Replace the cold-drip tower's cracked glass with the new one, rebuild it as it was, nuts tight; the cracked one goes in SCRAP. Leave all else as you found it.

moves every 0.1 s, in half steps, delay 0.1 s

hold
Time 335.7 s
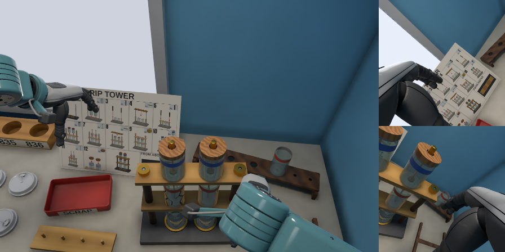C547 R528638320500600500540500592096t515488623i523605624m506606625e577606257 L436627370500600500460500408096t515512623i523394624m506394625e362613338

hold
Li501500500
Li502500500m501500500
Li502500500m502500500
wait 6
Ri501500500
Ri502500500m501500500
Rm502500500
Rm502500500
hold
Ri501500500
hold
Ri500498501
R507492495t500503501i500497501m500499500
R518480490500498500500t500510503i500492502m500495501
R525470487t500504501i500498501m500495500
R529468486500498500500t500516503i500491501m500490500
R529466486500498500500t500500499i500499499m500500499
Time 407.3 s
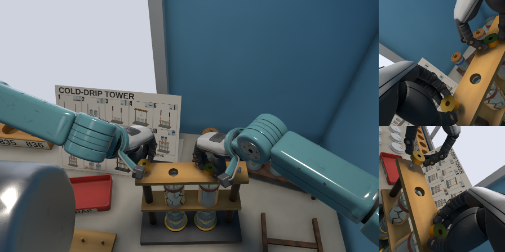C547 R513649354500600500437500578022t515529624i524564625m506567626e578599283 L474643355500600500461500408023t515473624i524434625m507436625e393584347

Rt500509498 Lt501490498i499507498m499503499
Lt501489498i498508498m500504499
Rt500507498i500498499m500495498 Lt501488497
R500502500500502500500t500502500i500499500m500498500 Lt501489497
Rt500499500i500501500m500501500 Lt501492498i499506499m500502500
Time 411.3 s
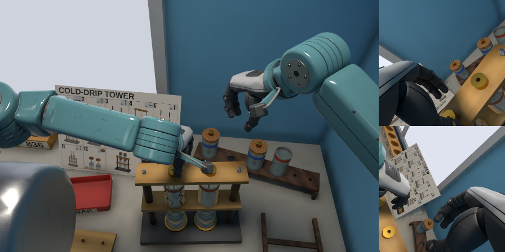C547 R527610358500600500453500588031t515524624i524570625m507570626e575587281 L497643355500600500483500402048t515485625i524422626m506421625e420593342

L516508499502484500500t500507500i500494500m500494500
L516508501500484500500t500502500i500498500m500499500
L518508501500484500500t500507500i500493500m500493500
L516508499500484500500t500506500i500494500m500494500e529500481
L510504500
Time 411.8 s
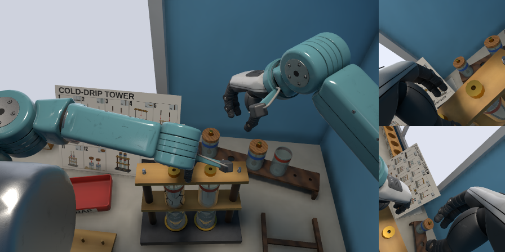C547 R527610358500600500453500588031t515524624i524570625m507570626e575587281 L501645355500600500498500400059t515490625i524416626m506417625e428595338

hold
L500500500500500500500
hold
L500502500
L500518500t501497500i499500500m500502500
L500534500t501500500
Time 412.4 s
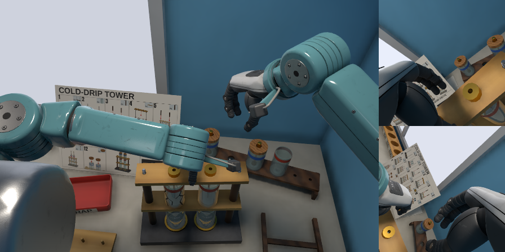C547 R527610358500600500453500588031t515524624i524570625m507570626e575587281 L503646355500600500502500400069t515495625i524411626m506411625e430594337

L500536500t500497500i500503500m500504500
L500528500t500497500
L500516500i500503500e500518504
Lt500499500i500499500m500502500
Lt500493499i500503499m500505499
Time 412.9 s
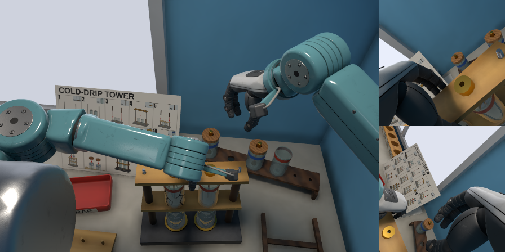C547 R527610358500600500453500588031t515524624i524570625m507570626e575587281 L503653355500600500502500400062t515492625i524414626m506415625e430599338

Lt500497500i500504500m500503500
Lt500493500i500509500m500505500
Lt500498500i500501500m500502500
Lt500491499i500502500m500504499
Lt501484498i499505499m500507498
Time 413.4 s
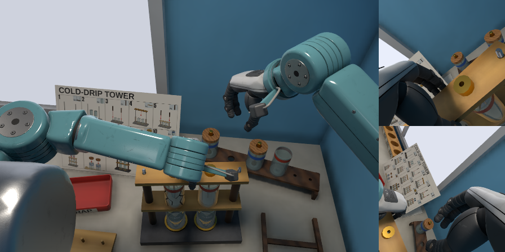C547 R527610358500600500453500588031t515524624i524570625m507570626e575587281 L503653355500600500502500400055t515489625i524419626m506419625e430600338

Lt501483497i499507499m500508498
Lt501482497i499509499m500510498
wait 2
L500496500
L500494500
L500490500
L500490500
